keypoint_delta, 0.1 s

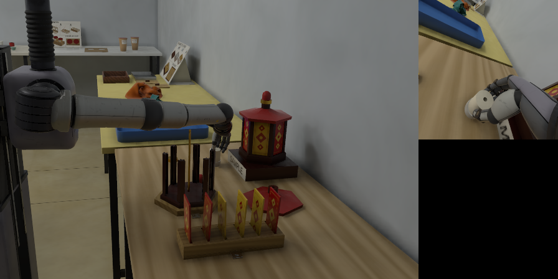R 40 509 1424, -24 97 10, 38 0 92, 36, tips 13 14 105, 17 64 106, 4 62 105, -10 62 102. Base. Camera 564, 1 31 95, 100 -4 0

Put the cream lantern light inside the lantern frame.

R500501500507499515494499484t500503500i500495500m500496500r500495500 B500500500
